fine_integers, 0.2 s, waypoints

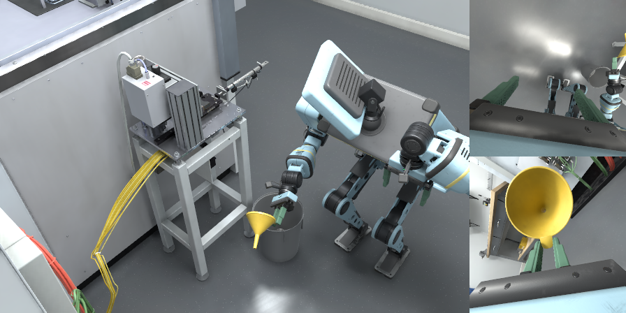R 482 -194 505, 91 36 -20, 11 -68 -72, 21. L 391 232 901, 0 0 -100, 0 -100 0, 110. Camera 1387 599 1986, -49 -54 -68, -69 72 -8
48244,-19397,50516,-19473,4541,-13428,2123,39121,23179,90051,31406,13,-18,11000

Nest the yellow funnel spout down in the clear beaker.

47164,-20115,48702,-21122,4537,-12209,1261,39123,23177,90052,31406,13,-17,11000
